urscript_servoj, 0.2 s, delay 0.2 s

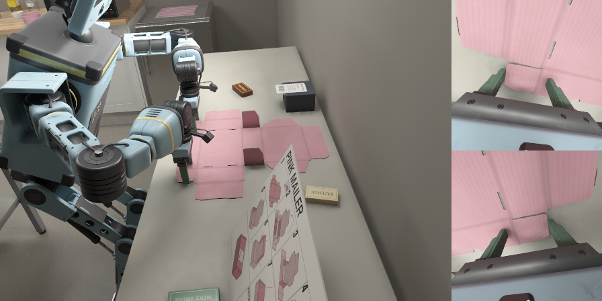R joints 111 57 -91 127 -97 85 -107, 404 -230 859, 0 3 -100, -5 -100 -3, 83. L joints 110 24 -90 113 82 -88 86, 418 51 859, 0 -3 -100, -4 -100 3, 83. Torso joints 386. Base. Camera 557 -1116 1537, -3 82 -57, 100 -3 -9
servoj([1.9368, 0.9898, -1.5891, 2.2118, -1.6919, 1.4870, -1.8637]) # right
rq_move(62) # right
servoj([1.9285, 0.4259, -1.5723, 1.9677, 1.4355, -1.5401, 1.4998]) # left
rq_move(62) # left
set_torso([0.386])
set_base([0.000, 0.000, 0.0000])

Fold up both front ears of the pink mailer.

servoj([1.9844, 0.9531, -1.5340, 2.2204, -1.6121, 1.5212, -1.8257]) # right
rq_move(71) # right
servoj([1.9683, 0.3822, -1.5201, 1.9550, 1.4906, -1.5676, 1.5262]) # left
rq_move(69) # left
set_base([0.000, 0.000, -0.0002])
